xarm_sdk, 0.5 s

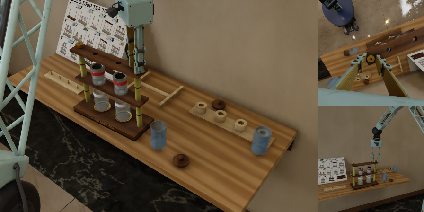R 766 86 305, 0 0 -100, 69 72 0, 39. Base. Camera -164 -387 957, 72 30 -63, 39 -92 0
arm.set_servo_cartesian([765.7, 86.2, 305.2, -180.0, -0.1, 136.3])
arm.set_gripper_position(188)
base.move(0.0, 0.0, 0.0)

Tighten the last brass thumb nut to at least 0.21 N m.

arm.set_servo_cartesian([765.8, 86.4, 305.2, -179.9, -0.2, 154.5])
base.move(0.1, 0.0, 0.0)
